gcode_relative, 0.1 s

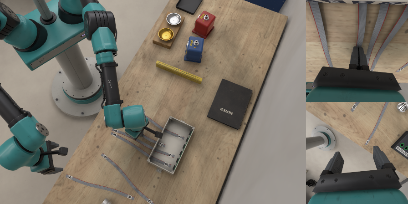R 738 -336 172, 11 28 -95, 92 -38 -1, 80. L 808 -17 14, 2 1 -100, 26 -97 0, 1. Camera 1109 -176 1144, -30 24 -92, 63 78 0

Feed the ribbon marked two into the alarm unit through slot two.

T2 G91 G1 X8.9 Y3.8 Z0.8 A0.5 B-1.4 C0.4 S4.6
